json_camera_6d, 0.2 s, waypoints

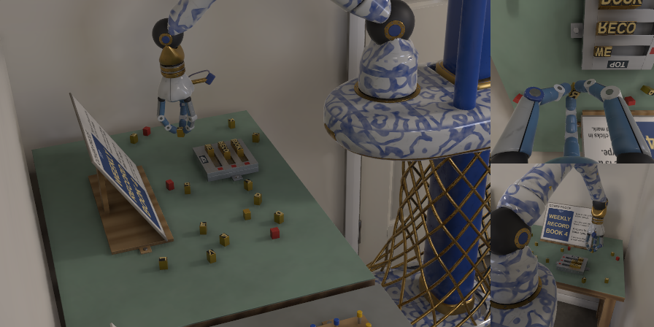R -162 -92 2010, 8 85 52, -21 52 -83, 12, tips 0 -11 145, 14 5 146, -16 6 146. Base. Camera 990, -5 -87 -50
{"arm": {"position": [-0.162, -0.092, 2.010], "rotation": [0.974, 0.040, -0.222, -0.210, 0.521, -0.827], "gripper": 0.012, "thumb": [0.000, -0.011, 0.145], "index": [0.014, 0.005, 0.146], "middle": [-0.016, 0.006, 0.146]}, "base": [0.000, 0.000, 0.000]}

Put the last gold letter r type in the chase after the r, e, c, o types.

{"arm": {"position": [-0.143, -0.086, 1.999], "rotation": [0.803, 0.240, -0.545, -0.586, 0.484, -0.650], "gripper": 0.000, "thumb": [0.000, -0.011, 0.145], "index": [0.009, 0.005, 0.144], "middle": [-0.011, 0.006, 0.145]}, "base": [0.000, 0.000, 0.000]}
